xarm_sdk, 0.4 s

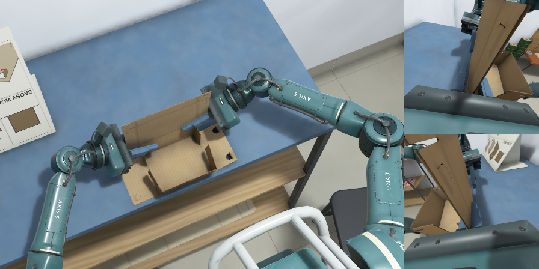R 562 -38 77, 1 93 -38, 100 2 8, 1. L 559 60 75, 5 -93 -38, -100 -2 -8, 24. Base. Camera 2 177 1262, 40 -18 -90, -40 -92 1
right.set_servo_cartesian([562.4, -37.5, 77.4, 167.9, -67.5, 102.3])
right.set_gripper_position(9)
left.set_servo_cartesian([558.6, 60.4, 74.7, -168.6, -67.4, -99.5])
left.set_gripper_position(187)
base.move(0.0, 0.0, 0.0)

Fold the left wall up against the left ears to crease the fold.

right.set_servo_cartesian([562.4, -37.5, 77.1, 167.8, -67.4, 102.3])
right.set_gripper_position(0)
left.set_servo_cartesian([559.1, 96.3, 90.7, -176.4, -67.8, -92.2])
